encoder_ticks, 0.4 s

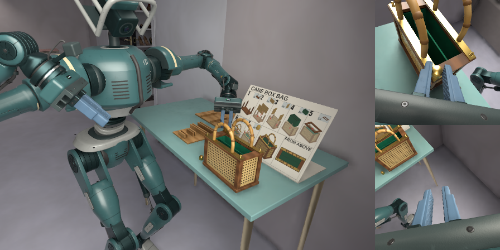R joints 5 78 35 132 -71 82 0, 353 -276 1118, 50 50 -71, 71 -70 1, 17. L joints 62 93 -76 128 -62 35 -47, 384 242 943, 38 -68 -62, -88 -48 0, 18. Torso joints 358. Base. Camera 809 -547 1321, -57 72 -40, 78 63 2
2100,2934,2445,3555,1240,2985,2044,17,2752,3104,1188,3501,1343,2447,1516,18,358,0,0,2048

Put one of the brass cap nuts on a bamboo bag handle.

2100,2935,2445,3554,1240,2983,2044,17,2747,3103,1186,3499,1344,2443,1510,0,358,0,0,2048
